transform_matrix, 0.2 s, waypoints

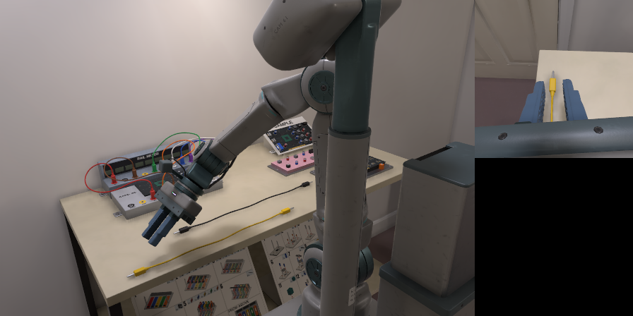R 336 300 81, -4 77 -64, 99 10 6, 22. Base. Camera -393 517 570, 78 -49 -39, -55 -84 -5
matrix: -0.110 0.993 -0.036 0.336 0.632 0.098 0.769 0.300 0.767 0.062 -0.638 0.081; gripper: 0.022
base: 0.000 0.000 0.000

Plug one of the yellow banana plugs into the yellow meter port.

matrix: -0.013 1.000 -0.016 0.333 0.575 0.020 0.818 0.308 0.818 0.001 -0.575 0.065
